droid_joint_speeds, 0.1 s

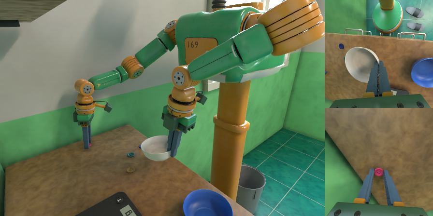R joints 48 24 -36 45 -143 77 -144, 460 -272 13, 11 -6 -99, 50 86 0, 25. L joints 97 35 -123 117 -100 50 -86, 315 72 94, 4 -20 -98, -16 97 -21, 2. Torso joints 848. Camera 600 415 415, -55 -74 -38, -79 61 -3

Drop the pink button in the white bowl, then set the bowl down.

[0.00, 0.00, 0.00, 0.01, 0.00, 0.01, 0.00, 0.80, 0.17, 0.06, 0.07, 0.09, 0.20, 0.10, -0.07, 1.00, -0.002]
